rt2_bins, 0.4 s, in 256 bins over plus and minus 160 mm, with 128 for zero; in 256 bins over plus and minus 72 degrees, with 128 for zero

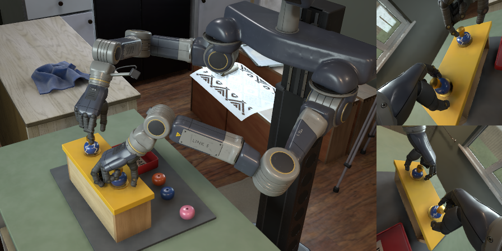R 553 -232 198, 0 0 -100, 88 48 0, 29, tips 15 17 124, 15 79 126, 6 43 74, -10 41 65, -22 39 58. L 602 -60 152, 0 0 -100, -72 69 -1, 67, tips 15 -5 124, 24 -85 125, 6 -88 125, -10 -40 64, -21 -39 58. Base. Camera 1108 769 957, -56 -62 -54, -75 66 3

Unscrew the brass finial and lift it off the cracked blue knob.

0 116 114 129 128 127 121 180 128 128 128 128 128 128 128 128 128 128 127 128 128 128 129 128 128 128 128 128 128 122 127 136 128 129 126 128 128 125 128 128 128 126 129 127 127 128 128 128
